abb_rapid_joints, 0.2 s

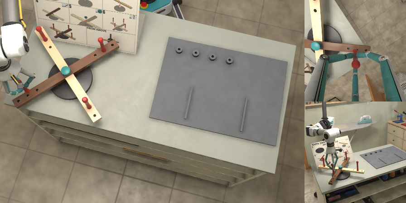R joints 130 67 -122 55 98 -97 93, 517 -749 174, 0 -3 -100, -31 -95 3, 8, tips 0 -9 198, 8 5 199, -10 6 199. Torso joints 282. Base. Camera 1131 -543 1422, -26 13 -96, 47 88 -1
MoveAbsJ [130.0,67.1,-122.0,54.9,98.1,-97.2,92.5], vmax, fine, tool0;
g_MoveTo 7.7;
Set_thumb [0.0,-9.4,197.9];
Set_index [8.4,5.4,198.7];
Set_middle [-9.8,5.8,198.7];
Set_torso [282.4];
Set_base [0.0,0.0,0.0];

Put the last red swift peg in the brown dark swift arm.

MoveAbsJ [128.4,67.8,-122.6,54.6,97.8,-94.8,91.9], vmax, fine, tool0;
g_MoveTo 20.4;
Set_thumb [0.0,8.6,191.0];
Set_index [-19.0,-8.7,185.2];
Set_middle [17.3,-10.6,185.2];
